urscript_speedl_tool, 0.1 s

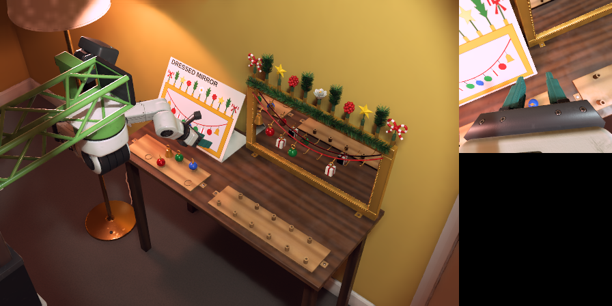R -98 1377 1532, 58 70 41, 57 0 -82, 43. Base. Camera 1545, 0 69 73, 100 0 0

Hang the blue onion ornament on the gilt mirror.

speedl(in_tool([-0.245, -0.078, -0.017, 0.00, 0.00, 0.00]), a=5)
rq_move(139)
set_base([0.000, 0.000, 0.00])
